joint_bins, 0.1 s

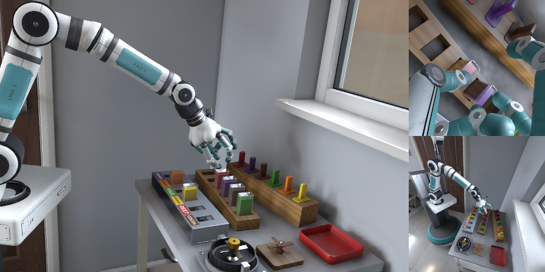R joints -24 11 108 -1 27 90, 627 247 139, 51 21 -84, 41 -91 1, 39, tips 0 -25 146, 63 -21 147, 17 23 146, -17 23 147, 20 7 93. Torso joints 509. Base. Camera 627 -880 559, -5 95 -30, 99 7 8

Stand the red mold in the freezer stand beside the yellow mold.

127 131 126 127 127 130 62 128 128 128 128 128 128 128 128 128 128 128 128 128 128 128 128 128 128 128
